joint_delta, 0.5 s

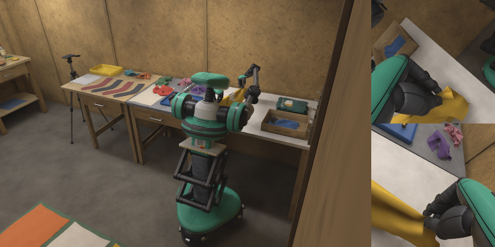R joints 111 4 -63 24 98 -84 -54, 703 -39 167, 0 2 -100, 27 96 1, 0, tips 16 40 124, 23 51 126, 4 49 126, -12 47 121, -28 49 109. L joints 79 39 -40 121 108 -95 -26, 375 54 166, -1 -1 -100, 27 96 -1, 0, tips 14 -38 125, 20 -52 126, 2 -49 127, -13 -47 122, -28 -49 109. Torso joints 140. Base. Camera -1395 -652 1164, 74 42 -53, 46 -89 -5

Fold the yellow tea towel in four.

Rt504530485i496482492m501491495r500500500l500501500 Lt505465484i499519492m503511494r500500500l500500500 B500500500
